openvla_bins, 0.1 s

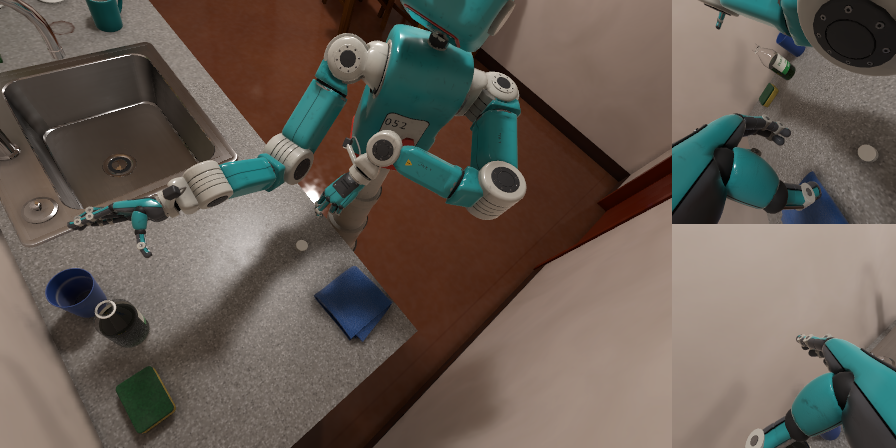R -323 30 494, -35 88 -33, -93 -38 -3, 63, tips 10 -24 70, 14 87 72, 3 88 71, -8 88 69, -20 82 56. L -12 -36 701, -22 48 85, 76 -46 46, 44, tips 10 -4 82, 16 -58 83, 4 -58 83, -6 -27 43, -14 -26 39. Camera 787, 22 -48 -85

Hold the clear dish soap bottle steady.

126 133 137 128 128 128 255 128 128 128 128 128 128 128 128 128 128 128 128 128 128 128 125 133 137 128 128 128 179 128 128 128 128 128 128 128 128 128 128 128 128 128 128 128
